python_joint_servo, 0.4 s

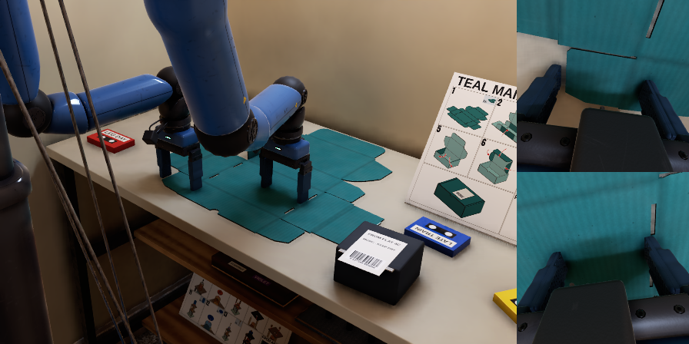R joints -20 20 67 0 -87 20, 522 -52 15, 0 0 -100, 0 -100 0, 94. L joints -9 -5 99 3 -93 9, 399 155 15, 0 -5 -100, 0 -100 5, 94. Torso joints 753. Base. Camera -430 -801 680, 67 58 -46, 66 -75 2
right.servo_j([-0.354, 0.347, 1.176, 0.000, -1.525, 0.357])
right.gripper.move(0.094)
left.servo_j([-0.151, -0.085, 1.721, 0.049, -1.630, 0.149])
left.gripper.move(0.094)
torso.move(0.753)
base.move(0.000, 0.000, 0.000)

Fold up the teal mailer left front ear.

right.servo_j([-0.354, 0.352, 1.140, 0.000, -1.496, 0.353])
left.servo_j([-0.180, -0.074, 1.712, 0.053, -1.632, 0.178])
torso.move(0.752)
